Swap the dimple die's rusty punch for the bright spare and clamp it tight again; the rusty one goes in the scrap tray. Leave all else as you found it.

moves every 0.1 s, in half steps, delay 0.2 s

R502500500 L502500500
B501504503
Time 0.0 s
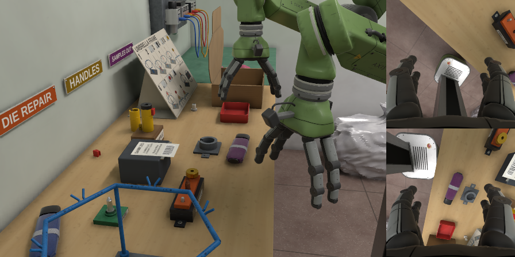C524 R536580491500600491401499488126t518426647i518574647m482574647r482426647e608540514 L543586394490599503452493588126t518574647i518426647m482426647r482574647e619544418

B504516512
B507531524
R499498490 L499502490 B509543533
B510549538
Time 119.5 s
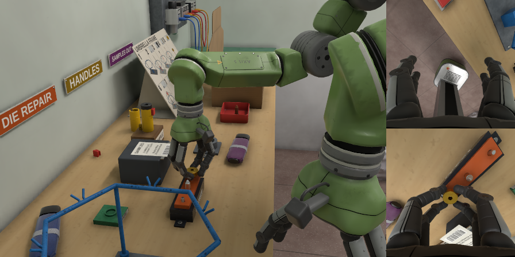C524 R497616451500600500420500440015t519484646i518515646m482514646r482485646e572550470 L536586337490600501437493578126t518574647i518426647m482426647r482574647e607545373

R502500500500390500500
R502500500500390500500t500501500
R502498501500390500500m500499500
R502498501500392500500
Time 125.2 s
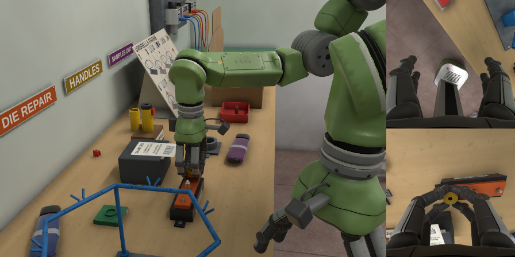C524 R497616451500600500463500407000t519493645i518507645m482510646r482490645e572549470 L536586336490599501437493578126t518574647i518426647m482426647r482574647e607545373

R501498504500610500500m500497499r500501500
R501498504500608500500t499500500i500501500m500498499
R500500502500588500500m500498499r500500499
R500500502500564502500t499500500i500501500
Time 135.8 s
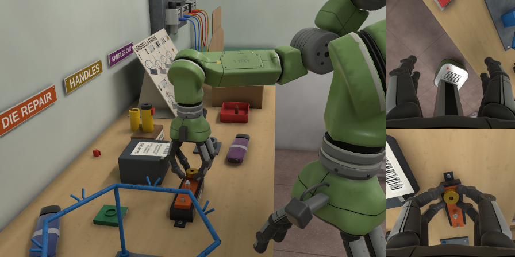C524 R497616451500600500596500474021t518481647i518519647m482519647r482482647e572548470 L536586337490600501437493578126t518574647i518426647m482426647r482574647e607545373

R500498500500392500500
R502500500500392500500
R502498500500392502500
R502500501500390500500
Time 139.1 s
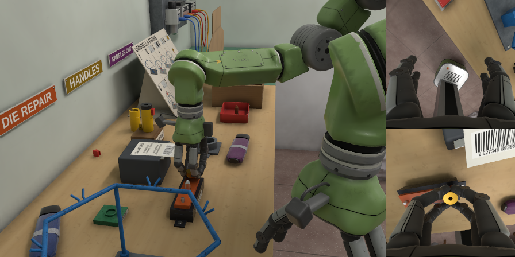C524 R497617451500600500544500590000t519492645i518508645m482508645r482492645e572546470 L536586337490599501437493578126t518574647i518426647m482426647r482574647e607545373

R500498500500610500500t500502499i500497499m500497499r500503499
R500498502500610502500i500498499m500497499
R500498502500610502500m500497499r500502499
R500498502500610500500t499501499m500497499
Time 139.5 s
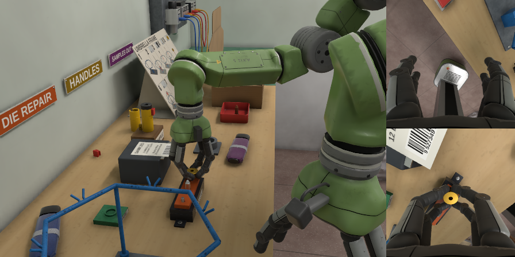C524 R497617451500600500592500539002t519491646i518509646m482510645r482492646e572547470 L536586336490600501437493578126t518574647i518426647m482426647r482574647e607545373

R500498502500610500500t499501500r500502499
R500498502500610500500i500496499m500496499
R500498502500610500500t500504498i500493497m500492497r500506497
R500500502498610500500t500504498i500494498m500494498r500505498
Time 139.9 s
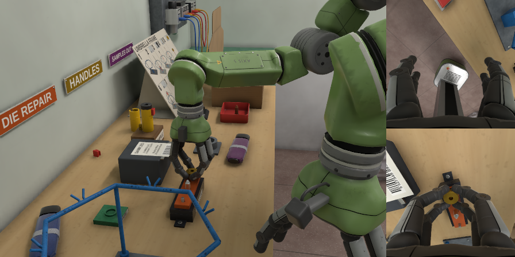C524 R497616451500600500587500450003t518491646i518510646m482510646r482491646e572548470 L536586336490600501437493578126t518574647i518426647m482426647r482574647e607545373

R500500500500610502500t500503499i500495498m500495498r500503499
R500498500500610500500t499502500i501496499m501496499
R500498502500610500500
R500498502500610500500t499502499i501497499m501497499r501502499
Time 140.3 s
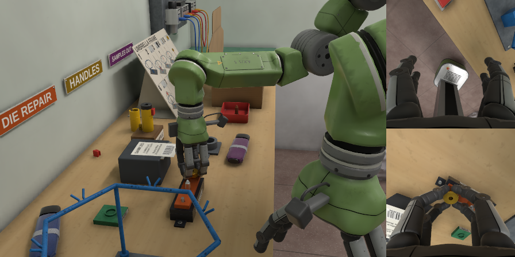C524 R497617451500600501523501403002t519491646i518509646m482510646r482491646e572549470 L536586337490599501437493578126t518574647i518426647m482426647r482574647e607545373

R500500500500610502500t500501499i501498499m501498499r501501500
R500500500499610502500r501500500
R500498502498610500500t500501500i501500500m501499500r501500500
R500498502500610500500r501500500
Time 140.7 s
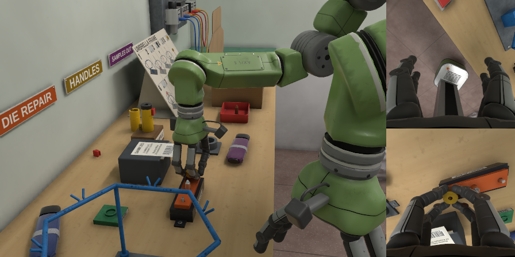C524 R497617451500600501445500417003t519490646i518509646m482510646r482491646e572550470 L536586336490600501437493578126t518574647i518426647m482426647r482574647e607545373

R500500502500606500500m501499500r501501500
R500500502500588500500i501501500m501499499r501500500
R502500501500564500500i501502501
R502500501500536500500m501499500r500499500
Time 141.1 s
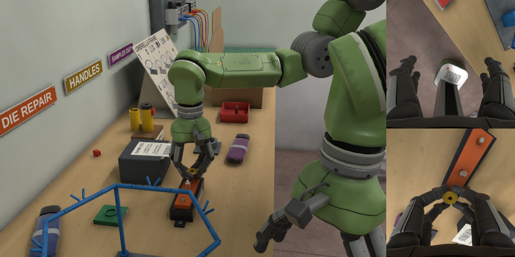C524 R497617451500600500402500480003t519489647i518508645m482510646r482491646e572550470 L536586336490600501437493578126t518574647i518426647m482426647r482574647e607545373

Rm501499500
Rm501500500
hold
Rt500501500
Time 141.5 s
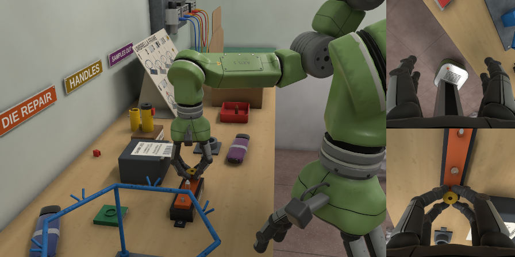C524 R497617451500600501400500502004t519490647i518509646m482510646r482490646e572550470 L536586337490600501437493578126t518574647i518426647m482426647r482574647e607545373

R500500502500496502500t500501500
R500500502500490502500t500499500
R502500501500472500500t500498500i500502500m500501500r500499500
R502500501500452500500t500497500i500503500m500503500r500498500
R500500502500430500500t500497500i500503500r500497500
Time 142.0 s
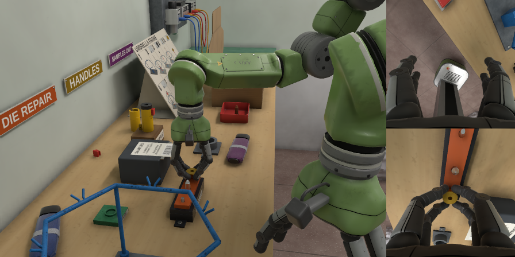C524 R497617451499600501400499499004t519489647i518509646m482510646r482489647e572550470 L536586336490600501437493578126t518574647i518426647m482426647r482574647e607545373

R500500502500414500500t500494500i500506500m500506500r500494500
R502498500500408500500t499493500i500507500m500506501r500494500
R502498500500406500500t499495500
R502500501500406500500t499499500i500502500
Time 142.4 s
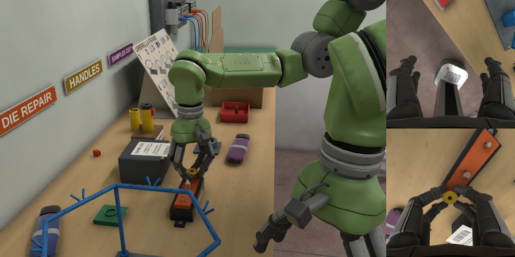C524 R497617451499600500412500452013t519485647i518514646m482514646r482486647e572550470 L536586337490600501437493578126t518574647i518426647m482426647r482574647e607545373

R502500501502406500500
R502498500502406500500
R502498500500406500500
R500498500500408500500
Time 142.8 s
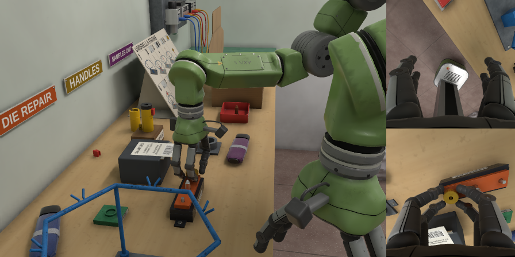C524 R497617451499600500456500410022t518481647i518519646m482518647r482482647e572550470 L536586337490600501437493578126t518574647i518426647m482426647r482574647e607545373

R500500502500410500500
R502500501500422500500
R502498501500440500500
R502498500500466500500
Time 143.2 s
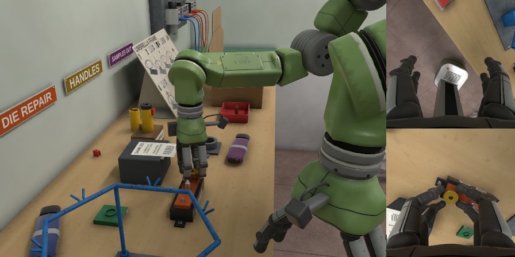C524 R497617451499600500531500405021t518481647i518519646m482518647r482481647e572549470 L536586337490600501437493578126t518574647i518426647m482426647r482574647e607545373

hold
R502500500500498500500
hold
Rt500504500i500498500m500497500r500503500
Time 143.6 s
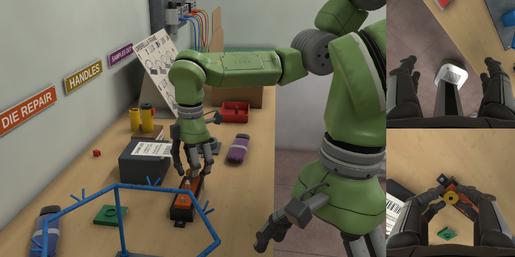C524 R497617451500600500557500418021t518481647i518519646m482518647r482481647e572549470 L536586337490600501437493578126t518574647i518426647m482426647r482574647e607545373

R500498502t500506500i500495500m500495500r500505500
Rt500506500m500495500r500505500
Rt500505500i500495500m500494500r500505500
Ri500495500r500505500
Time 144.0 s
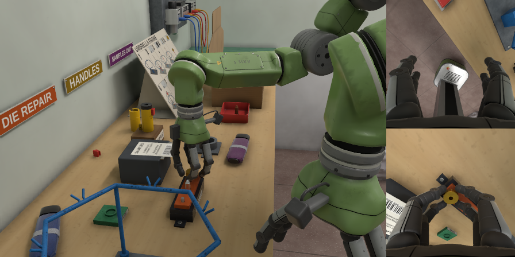C524 R497617451500600500557500418014t518486647i518516646m482515647r482485647e572549470 L536586337490600501437493578126t518574647i518426647m482426647r482574647e607545373

Rt500503498i500496498m500496498r500504498
Rt500506497i500492496m500492496r500508496
Rt500509496i500489495m500489495r500510495
R502498500500504500500m500489495r500509496
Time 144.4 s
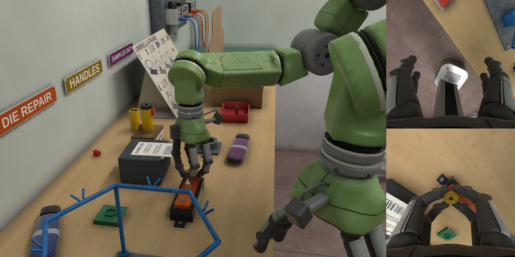C524 R497617451500600500557500418007t518489646i518512646m482511646r482490646e572549470 L536586337490600501437493578126t518574647i518426647m482426647r482574647e607545373

R502496501500524500500t500508497i500489496m500489495r500509497
R500496502500544500500t500508497
R500498502500554500500m500489495
R502496500500558502500t500508497m500488495
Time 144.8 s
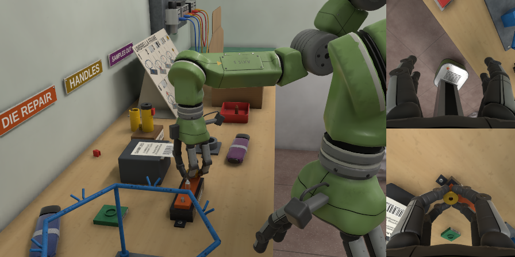C524 R497617451500600500547500412002t519491646i518510645m482509645r482493645e572549470 L536586337490600501437493578126t518574647i518426647m482426647r482574647e607545373

R502496500500558502500
R500498500500558500500m500489495
R500498502498558500500t499507497i500492497m500491496r500507497
R500496502498558500500t499506497i500492497
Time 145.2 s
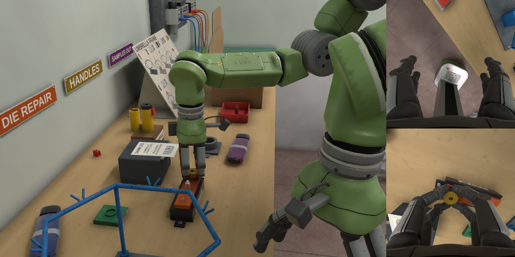C524 R497617451500600501506501400001t519492646i518509645m482508645r482493645e572549470 L536586337490600501437493578126t518574647i518426647m482426647r482574647e607545373

R500496502500558500500i500494498m500491497r500505498
R500496500500560500500t499503499i500497499m500493498r500502499
R500496500500560502500t500503499i500499500m500495498r500499500
R502496501500558500500i500499500m500498500r500497501
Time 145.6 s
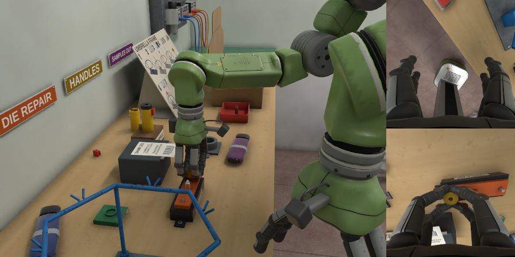C524 R497617451500600500470500405000t519492646i518505644m482508645r482497644e572549470 L536586336490600501437493578126t518574647i518426647m482426647r482574647e607545373

R503496503500554500500t499505498i500501500r500495501
R503496503500548502500t499504499m500497499r500494502
R503496503500532502500t499503499i500504502m500497499r500492503
hold
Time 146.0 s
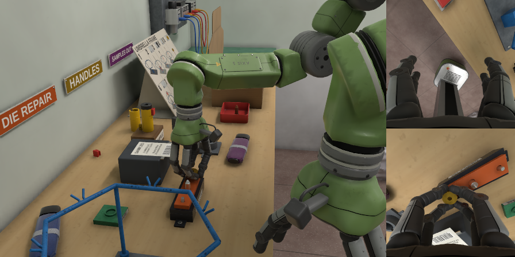C524 R497617451500600500431501427000t519489647i518504644m482511647r482501643e572550470 L536586336490600501437493578126t518574647i518426647m482426647r482574647e607545373

Ri500507502r500490503
Rt500503499i500507502m500495498
Rr500489503
R503494503t500497500i500513503m500501499r500483504
Rt500487500i500523503m500511499r500473504
R503492503t500480500i500530503m500518499r500466504
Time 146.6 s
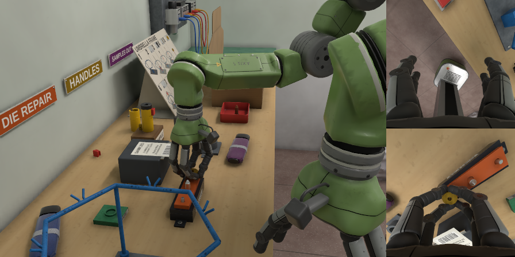C524 R497617451500600501425501434000t518488647i518503644m482513648r482502643e572550470 L536586336490600501437493578126t518574647i518426647m482426647r482574647e607545373

R505484503t500482500i500530503m500517499r500463505
R507470502r500479501
R502452500499500502500t500497500i500505500r500493500
R498442499498500509500r500499500
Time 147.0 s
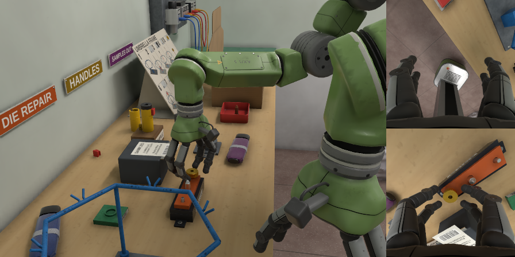C524 R497615451500600501424500435047t518468647i518531646m482530647r482470647e572550470 L536586337490599501437493578126t518574647i518426647m482426647r482574647e607545373

R496440499496500516500r500502500
R498446500493500522500
R498456500492500527500r500501500
R498464499493500529500
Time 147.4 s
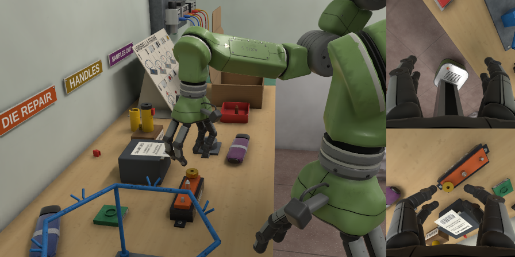C524 R496604451493600499425494435051t518466647i518533646m482533646r482466647e575550471 L536586337490600501437493578126t518574647i518426647m482426647r482574647e607545373

R496468499493500529500
R496470499494500524500
R498472500495500522500
R498478499494500518500
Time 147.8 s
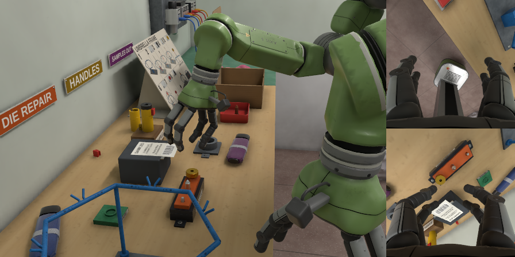C524 R495595450471595493428473436051t518467647i518533646m482533646r482467647e585552473 L536586337490599501437493578126t518574647i518426647m482426647r482574647e607545373

R498484500495500514500
R500490500498500509500
hold
hold
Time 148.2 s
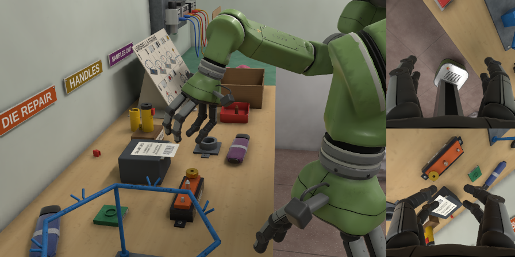C524 R494591450460591490432463437051t518467647i518533646m482533646r482467647e591552475 L536586337490600501437493578126t518574647i518426647m482426647r482574647e607545373

R500498502
hold
hold
hold
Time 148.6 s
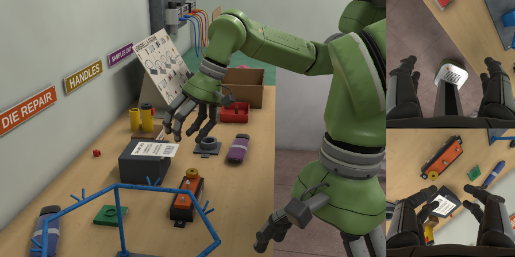C524 R493591450459591490432462437051t518467647i518533646m482533646r482467647e592553475 L536586337490600501437493578126t518574647i518426647m482426647r482574647e607545373

hold
hold
hold
hold
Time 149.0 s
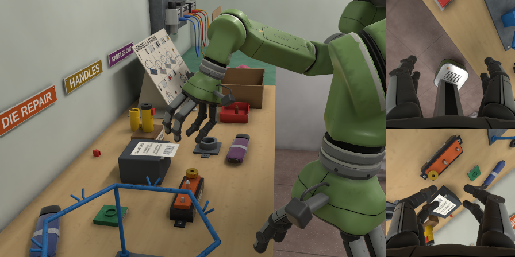C524 R493591450459591490432462437051t518467647i518533646m482533646r482467647e592553475 L536586337490600501437493578126t518574647i518426647m482426647r482574647e607545373

done
